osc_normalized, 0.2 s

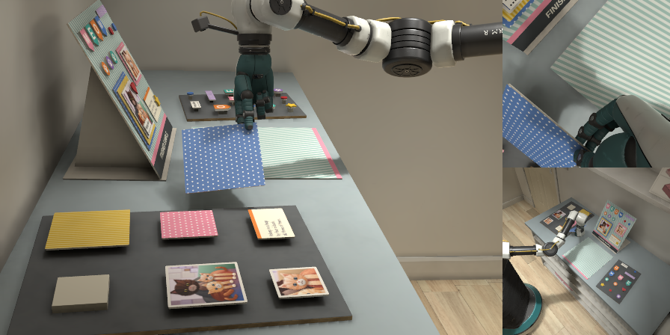R 419 -642 126, 51 59 -63, -41 -48 -78, 0, tips 16 40 124, 23 54 125, 6 52 125, -10 42 56, -22 42 51. Base. Camera 1239 81 506, -69 -60 -39, -67 74 4

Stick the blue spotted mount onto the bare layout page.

[-0.002, -0.003, -0.002, 0.000, 0.000, 0.000, 1.00, 0.000, 0.000, 0.000, 0.000, 0.000, 0.000, 0.000, 0.000, 0.000, 0.000, 0.000, 0.000, 0.000, 0.000, 0.000, -0.362, 0.007, -0.032]
